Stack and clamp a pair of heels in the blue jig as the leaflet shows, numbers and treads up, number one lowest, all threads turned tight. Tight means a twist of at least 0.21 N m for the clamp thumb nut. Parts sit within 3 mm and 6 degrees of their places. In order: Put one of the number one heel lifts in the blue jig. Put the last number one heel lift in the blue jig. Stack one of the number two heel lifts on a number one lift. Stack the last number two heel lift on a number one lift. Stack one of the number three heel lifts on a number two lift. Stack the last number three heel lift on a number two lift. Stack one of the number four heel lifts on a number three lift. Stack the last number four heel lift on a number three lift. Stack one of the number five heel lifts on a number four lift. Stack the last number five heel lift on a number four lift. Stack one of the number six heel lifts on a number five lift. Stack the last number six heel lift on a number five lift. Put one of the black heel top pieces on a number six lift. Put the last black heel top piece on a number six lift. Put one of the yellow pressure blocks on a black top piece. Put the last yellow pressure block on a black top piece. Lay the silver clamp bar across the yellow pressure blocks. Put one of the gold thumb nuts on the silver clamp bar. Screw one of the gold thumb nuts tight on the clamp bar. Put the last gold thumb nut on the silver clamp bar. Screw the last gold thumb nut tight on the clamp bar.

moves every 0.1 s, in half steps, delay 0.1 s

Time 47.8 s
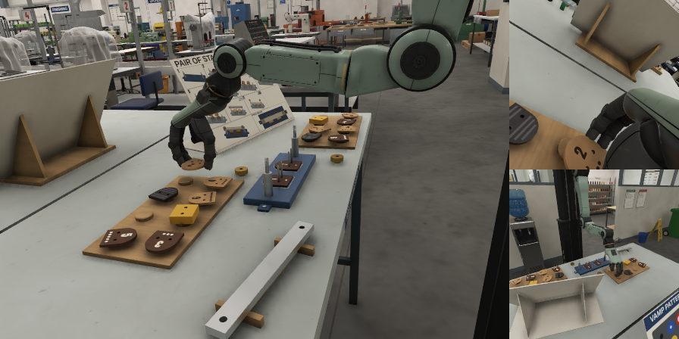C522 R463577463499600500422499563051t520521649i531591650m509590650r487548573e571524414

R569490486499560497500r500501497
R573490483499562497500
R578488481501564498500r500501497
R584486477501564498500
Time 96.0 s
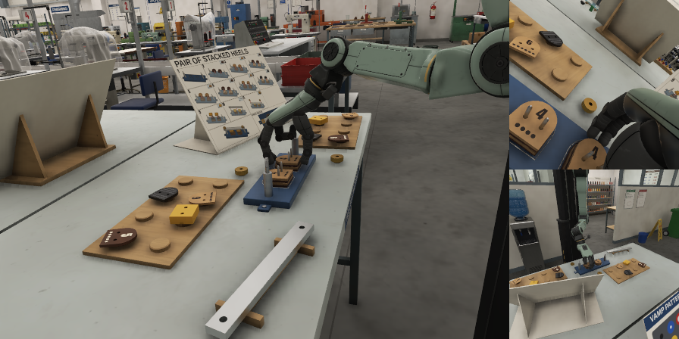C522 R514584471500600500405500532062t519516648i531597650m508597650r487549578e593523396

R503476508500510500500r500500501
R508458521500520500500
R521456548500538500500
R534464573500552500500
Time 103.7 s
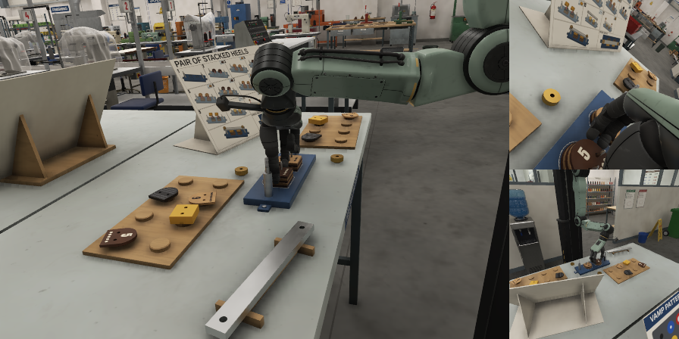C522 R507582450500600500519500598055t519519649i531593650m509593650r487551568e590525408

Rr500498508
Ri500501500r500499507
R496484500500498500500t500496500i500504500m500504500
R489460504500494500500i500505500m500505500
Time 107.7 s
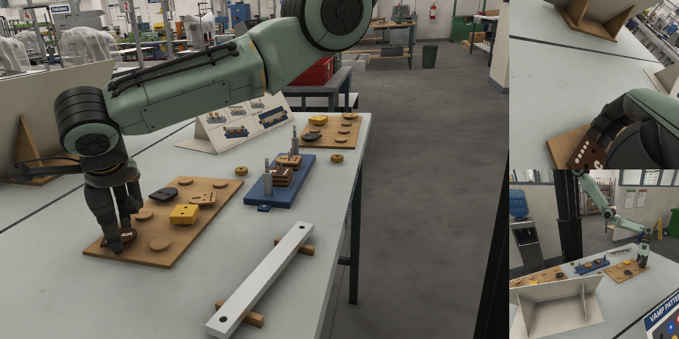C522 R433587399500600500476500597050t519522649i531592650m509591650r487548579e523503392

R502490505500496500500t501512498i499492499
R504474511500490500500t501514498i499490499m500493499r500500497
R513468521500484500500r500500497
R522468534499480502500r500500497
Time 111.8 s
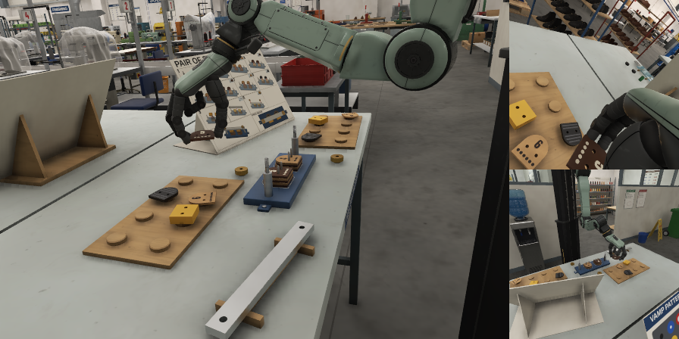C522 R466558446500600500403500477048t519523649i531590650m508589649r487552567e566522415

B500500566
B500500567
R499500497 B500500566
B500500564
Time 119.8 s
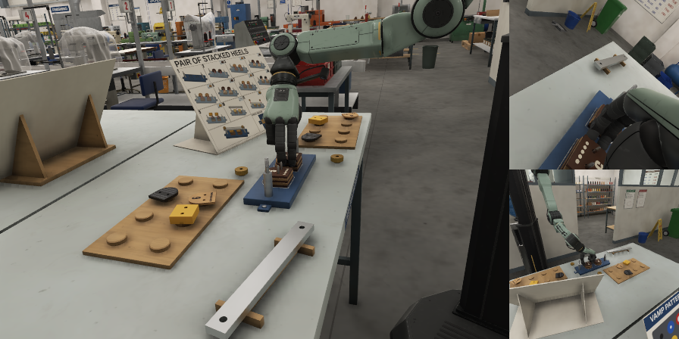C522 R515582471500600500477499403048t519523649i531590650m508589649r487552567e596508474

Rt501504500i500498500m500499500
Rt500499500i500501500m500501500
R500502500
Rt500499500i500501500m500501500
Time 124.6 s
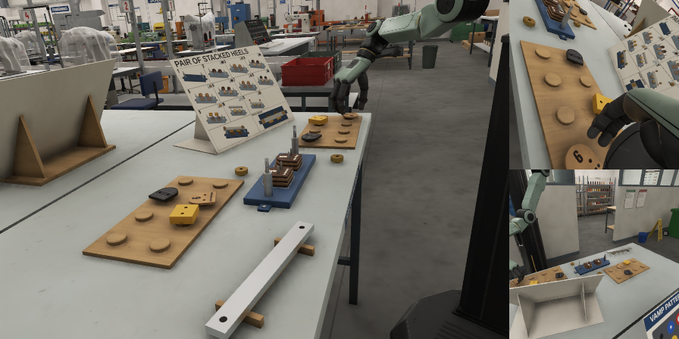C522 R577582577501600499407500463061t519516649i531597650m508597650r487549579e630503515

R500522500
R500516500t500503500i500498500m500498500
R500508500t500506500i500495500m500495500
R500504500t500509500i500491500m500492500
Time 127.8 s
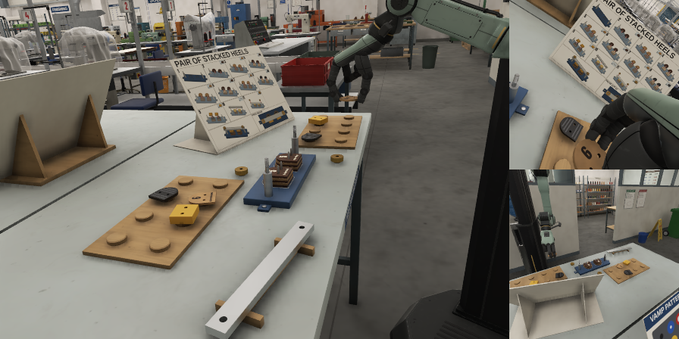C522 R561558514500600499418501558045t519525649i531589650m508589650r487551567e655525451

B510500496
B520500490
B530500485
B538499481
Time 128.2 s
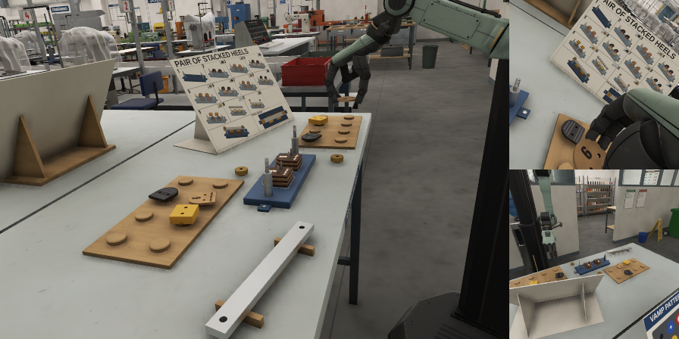C522 R558558512500600499419501559045t519525649i531589650m508589650r487551567e651525448

B546499477
B552499476
R500500500 B556499474
B557499473
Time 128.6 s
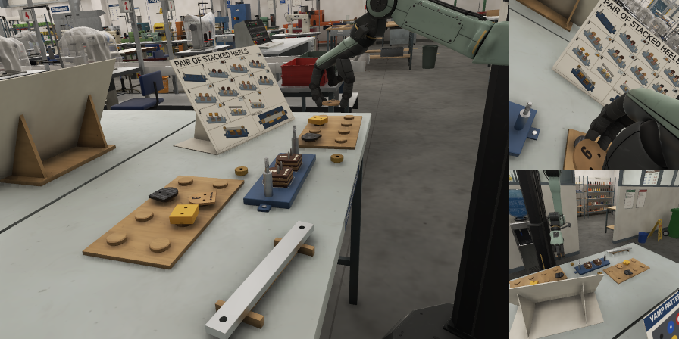C522 R546558504500600499424501565045t519525649i531589650m508589650r487551567e636525435

B558498472
B556498473
R499500502500502500500 B551499477
R501500503 B545499480
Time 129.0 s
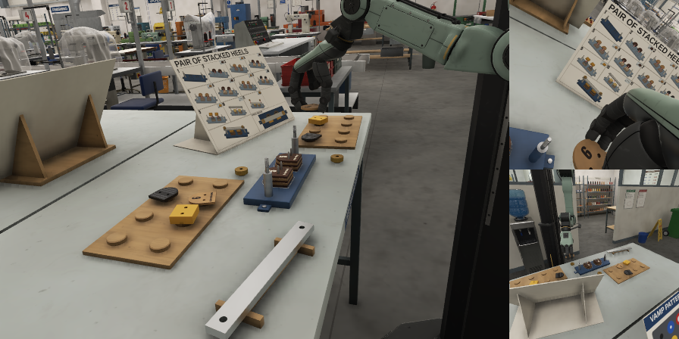C522 R531558496500600499430501571045t519525649i531589650m508589650r487551567e614525420

B539499481
B530499486
B520500492
B509500497
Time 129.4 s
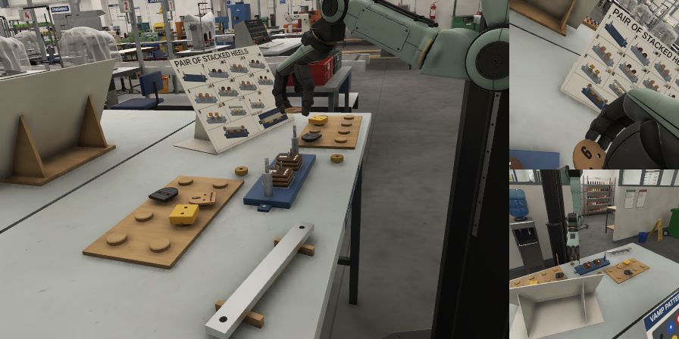C522 R521559492500600499434501575045t519525649i531589650m508589650r487551567e599525411

R504498502
hold
hold
hold
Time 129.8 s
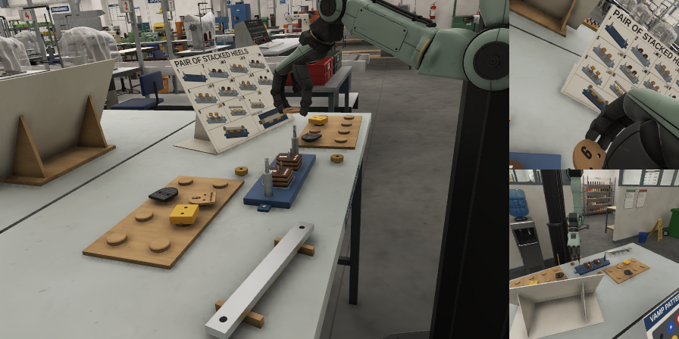C522 R521558492500600499434501575045t519525649i531589650m508589650r487551567e597525410

hold
hold
hold
R495494487500510500500
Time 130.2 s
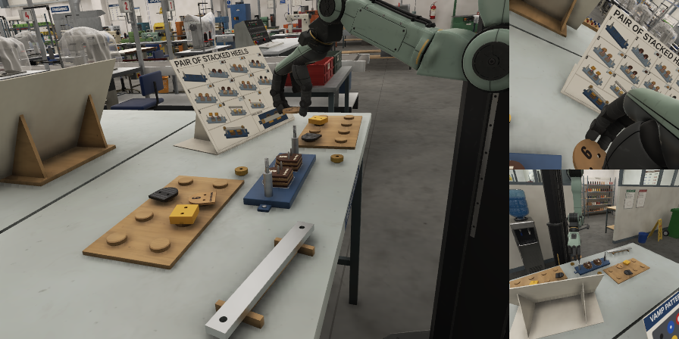C522 R520558492500600499434501575045t519525649i531589650m508589650r487551567e597525410

R486490468500518500500
R480500446500522500500
R476512431500526500500
R475518426500526500500
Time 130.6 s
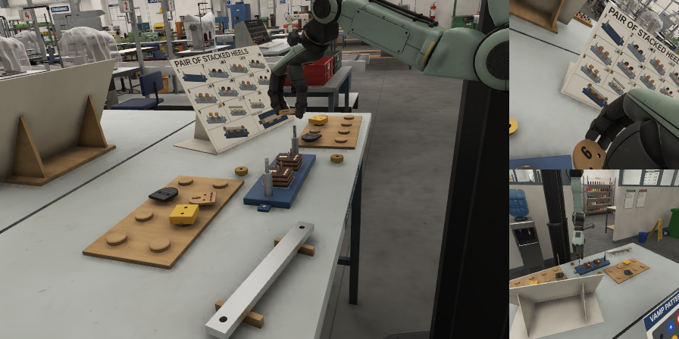C522 R517558483500600499446501584045t519525649i531589650m508589650r487551567e600524408

R478518430500528500500
R482518431497532501500t502514497m499493497
R480516430497536501500
R480514430498540499500
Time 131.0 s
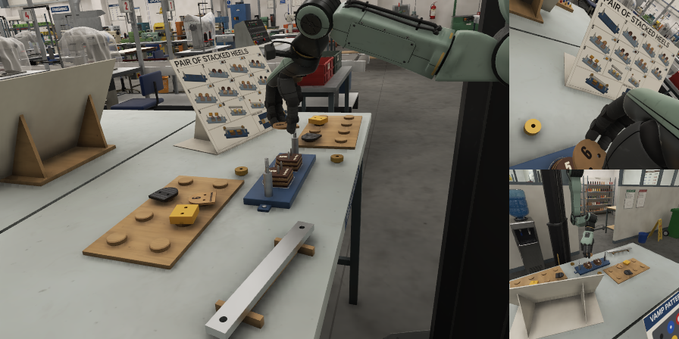C522 R512562467500600500467500594045t520524649i531589650m508588649r487551567e605524410

R479516432498542499500
R479524438498542499500
R481532448498540499500
R488536467496528498500
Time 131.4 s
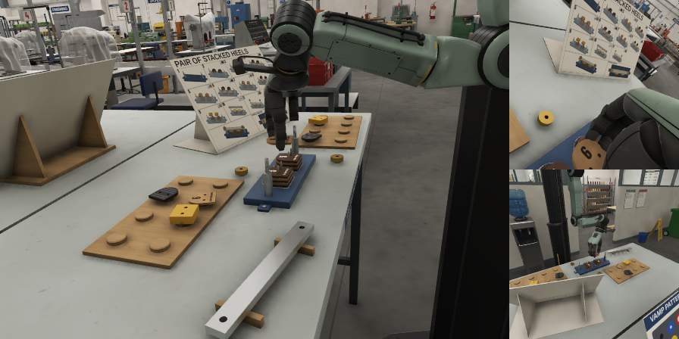C522 R508566453499600501499499600045t520524648i531589650m507588649r487551567e599525414

R496532485496514498500
R497518497496506500500
R500504500497502501500
hold
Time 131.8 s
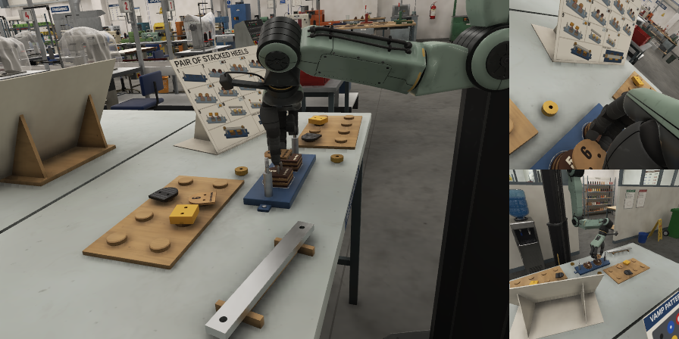C522 R506572450499600500509500600045t520524648i531589650m507588649r487551567e594525415

hold
R498506499
R496512498499500497500
R498516499
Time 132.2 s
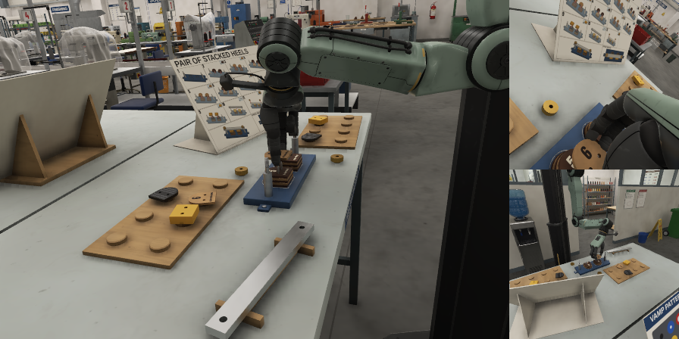C522 R506573450500600499509501600045t520524648i531589650m507588649r487551567e594525415

R500516500
R501514498
R501512498t500515498m501494499
R500512500
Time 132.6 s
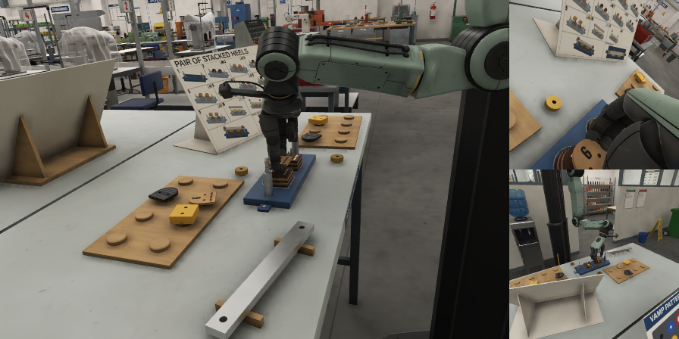C522 R506576449500600499509501600045t520524649i531589650m508588649r487551567e593525415

R500512500
R500516500
R500522500
R500516500
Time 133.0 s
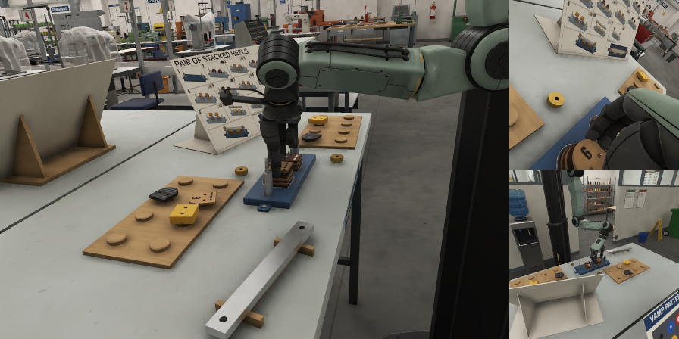C522 R506580449500600499509501600045t519525649i531589650m508589649r487551567e593525415

R500508500t501511498i499494499m500495499
Rt500504500i500498500m500498500
Rt500499500i500501500m500501500
hold
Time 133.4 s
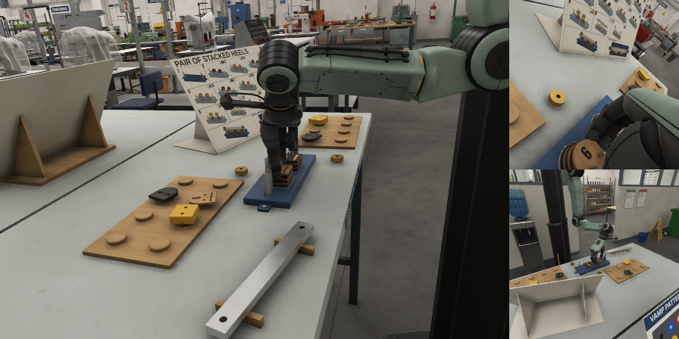C522 R506581450500600499509501600046t519524649i531589650m508589650r487551567e593525415

Rt500499500i500501500m500501500
Ri500501500m500501500
Rt500497500i500503500m500503500
Rt500497500i500504500m500504500
Ri500503500m500503500
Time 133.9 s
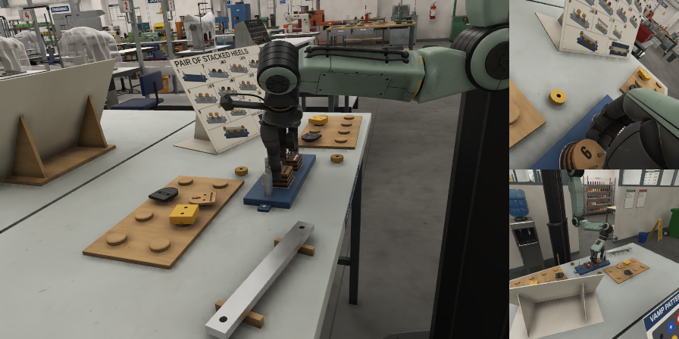C522 R506581449500600499509501600052t519521649i531592650m509592650r487551567e593525415

Rt500498500i499500500m500501500r500498505
Rt500499500i500499500m500499500r500498506
Rr500499506
Rt501500500r500499507
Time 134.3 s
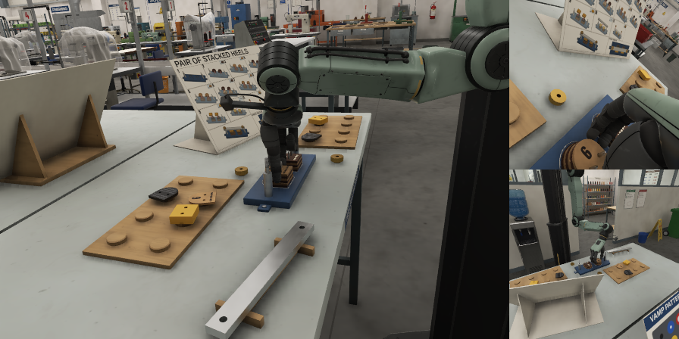C522 R506581450500600499509501600056t519519649i531593650m509593650r487549572e593525415

Rr500499506
Rr500499505
R500496500502498501500t500499500i500501500m500502500
R495478502502488501500t500496500i500504500m500504500
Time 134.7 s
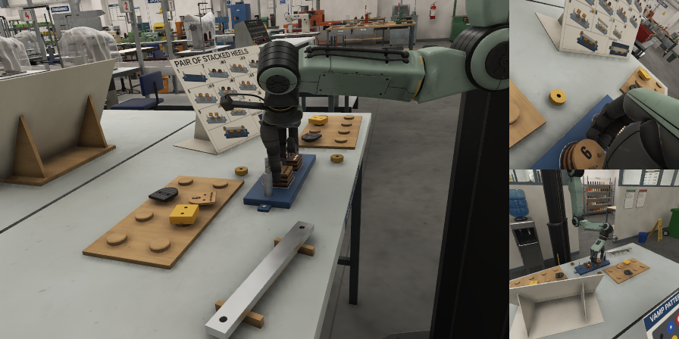C522 R506581450500600499509501600055t520519649i531593650m509593650r487548579e593525415

R486460503502476501500r500500501
R467462505500462500500
R449474508500448500500
R439488504502442501500
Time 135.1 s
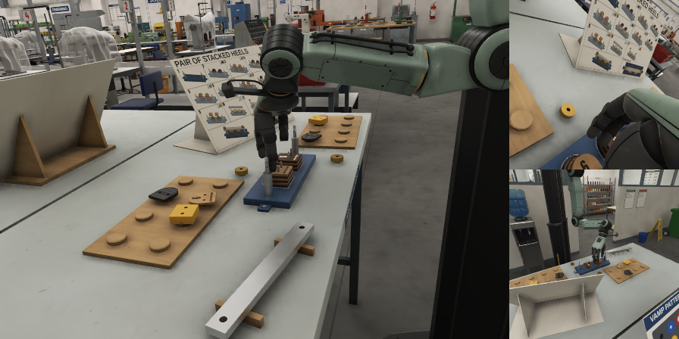C522 R501574451500600500486500599063t519515649i531597650m509597650r487548580e595525414

R436498496502440501500
R437504484499440502500
R440506476499440502500
R445506470499438502500
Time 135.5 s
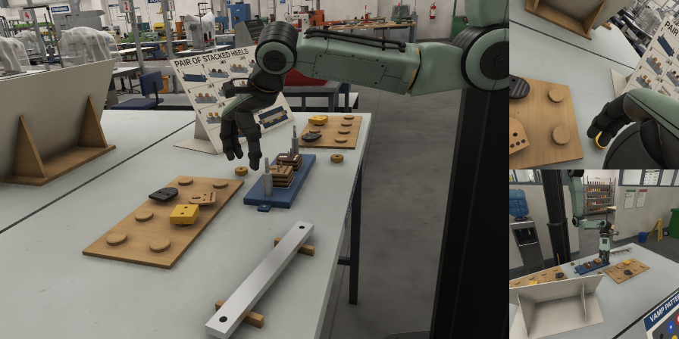C522 R487574449501600500443500582063t519515649i531597650m509597650r487548580e593525415

R449504467499438502500
R452500466499440502500
R457498464499440502500
R459498463498440504500
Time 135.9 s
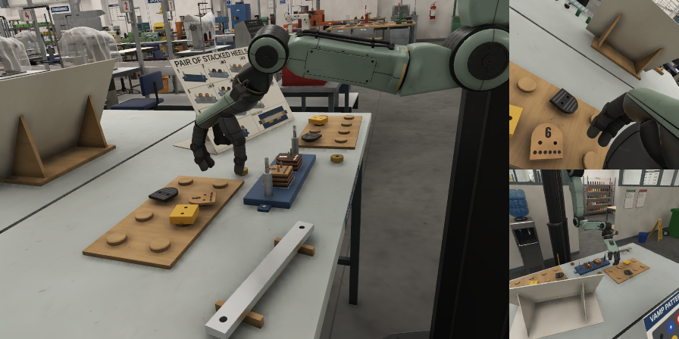C522 R476574442501600501412500547063t519515649i531597650m509597650r487548580e589525415

R461502464497442503500
R469508471497448501500
R477512477499456502500
R487520486497466501500
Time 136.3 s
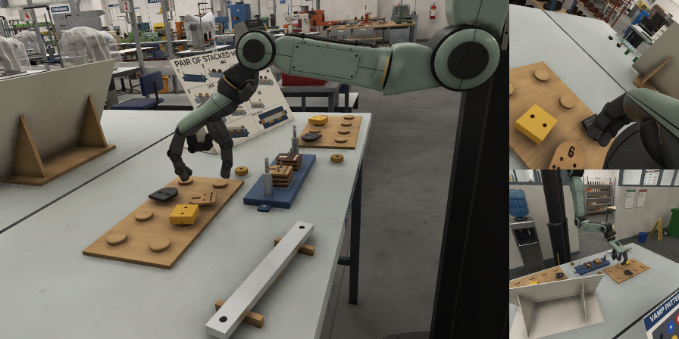C522 R468575435500600501400500507063t519515649i531597650m509597650r487548580e583524417

R492522492498478499500
R498514495498490499500
hold
R500500500499500502500
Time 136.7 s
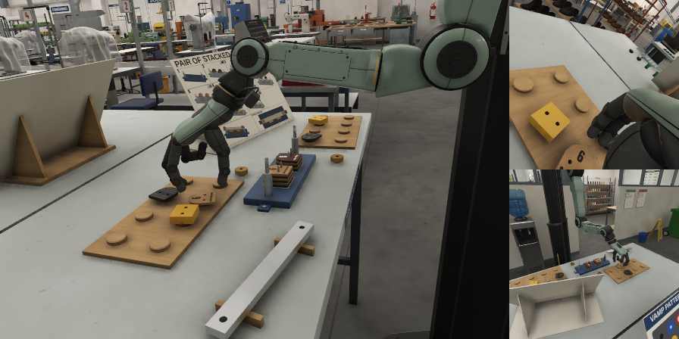C522 R467579433500600500400500493063t520515649i531597650m509597650r487548580e579524418

hold
hold
R500512496501504498500
R497524492501508498500
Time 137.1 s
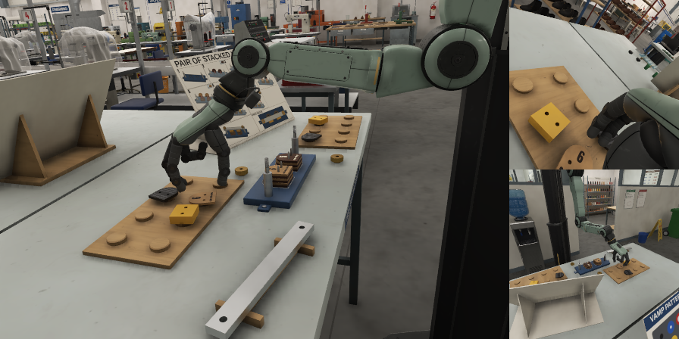C522 R466579433499600500400499493063t519515649i531597650m509597650r487548580e580524418

R499528493
R499528497
R500522500
R500514500t500503500i500498500m500499500
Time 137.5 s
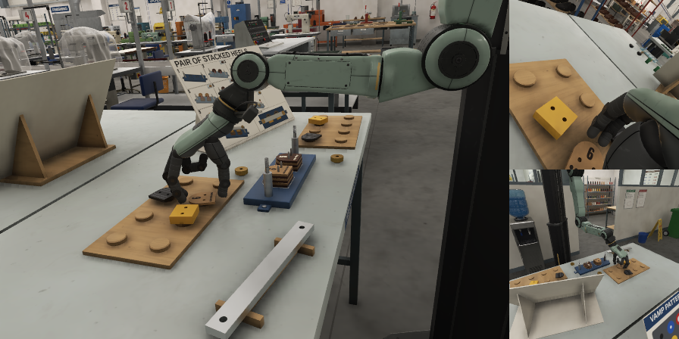C522 R466585432500600500400500496063t520515649i531597650m509597650r487548580e580524418

R500510500t500506500i500495500m500495500
Rt500509500i500491500m500492500
Rt500511500i500489500m500489500
R500500500t500502499i499499500m499500500
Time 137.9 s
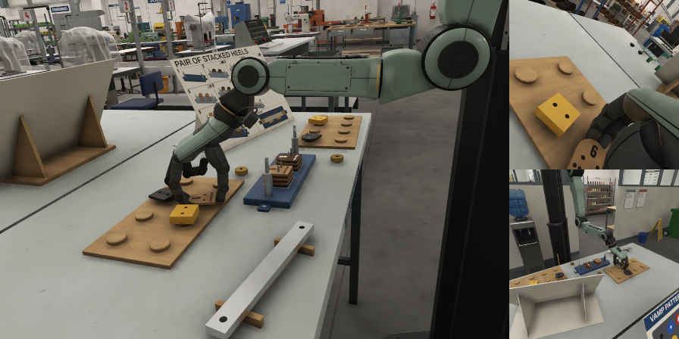C522 R466587432500600500400500496051t519521649i531590650m509591650r487548580e579524418

Rt500508498i499499499m500499499r500500498
Rt501514497i499497499m500497498r500500496
R502496501t501515498i499494499m500494498
R508480506500506500500t501514498i499491499m500492498r500500496
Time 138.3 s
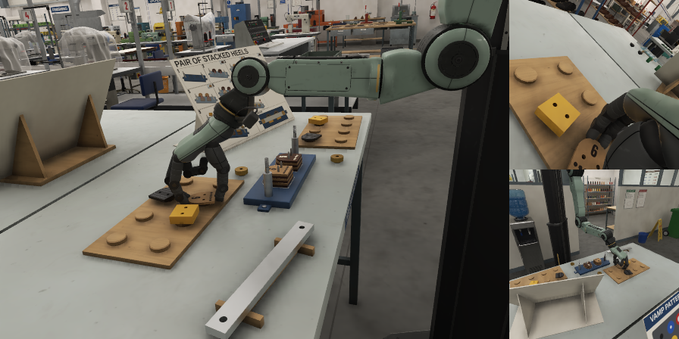C522 R466587432500600500400500496050t519523648i531592650m508592649r487548577e580524418

R520460515500512500500t501514498r500500497
R544454534500520500500r500500497
R568458554501528498500r500500497
R584468567501530498500
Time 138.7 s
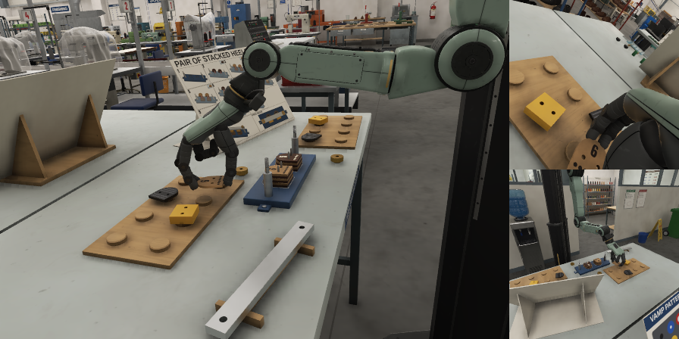C522 R473579437500600500400500508049t520523648i531591650m508591649r487548573e585524417

R591478572500530500500r500501497
R593486573501524498500
R593488573501518498500
R590484574501512498500r500501498
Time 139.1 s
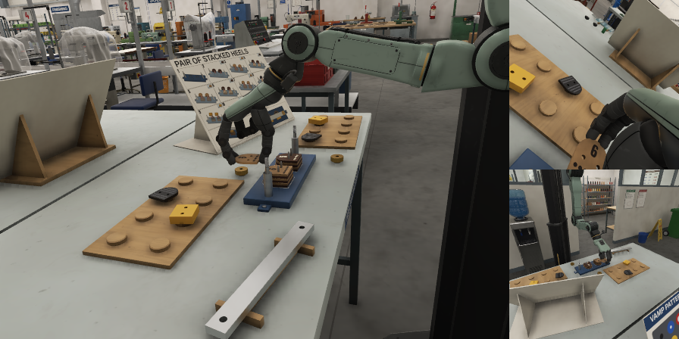C522 R493573453499600500404500528049t520523648i531591650m508591649r487549570e599525412

R585482571
R572488566502502496500
R560500558r499502499
R536516537501502498500
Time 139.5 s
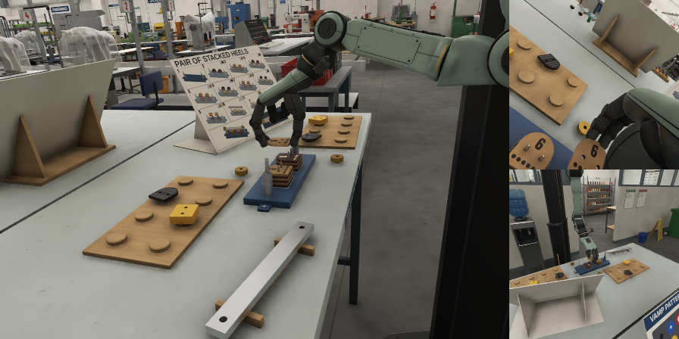C522 R511570468500600499405500532049t520523648i531591650m508591649r487550568e604524405

R514528517
R505522504
hold
hold
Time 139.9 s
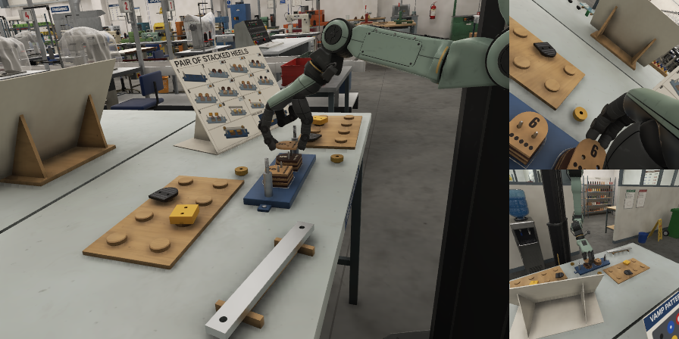C522 R514575471500600499406500533049t520523648i531591650m508591649r486552567e603524404

hold
R500502500
R503506499
R503508499
R500510500
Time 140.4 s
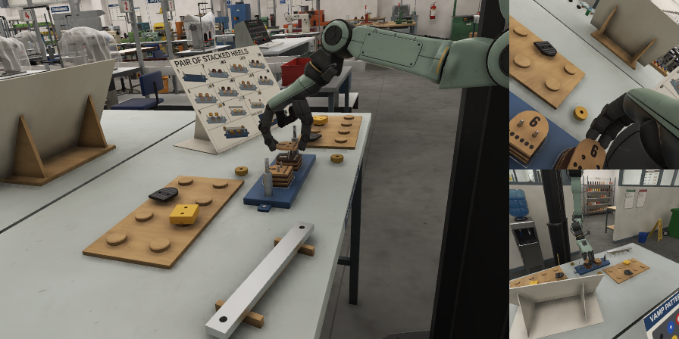C522 R515575471500600500406500533049t520523648i531591650m508591649r486552567e603524404

R500512500
R500512500
R500518500
R500522500
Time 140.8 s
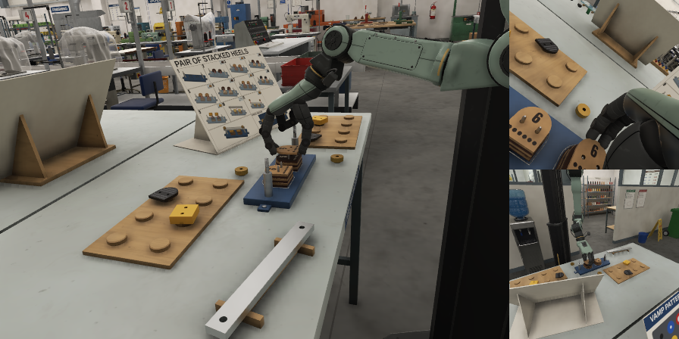C522 R514578471500600500406500533049t520523648i531591650m508591649r486552567e603524404

R500516500
Rt500511498i500494499m500494499
R500502500t500504500i500498500m500498500
Rt500499500i500501500m500501500
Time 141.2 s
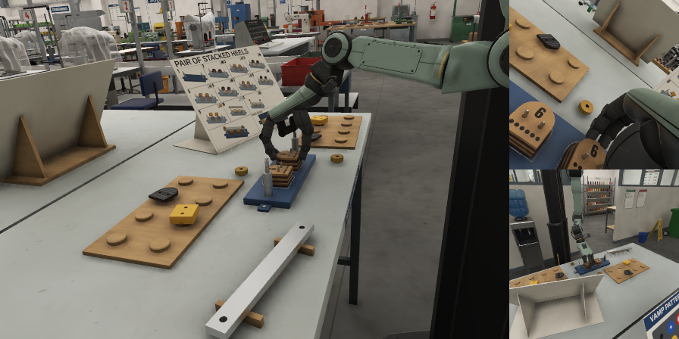C522 R514581471500600500406500533049t519523648i531591650m508591649r486552567e603524404

hold
Ri500501500m500501500
Rt500499500i500501500m500501500
Rt500497500i500503500m500503500
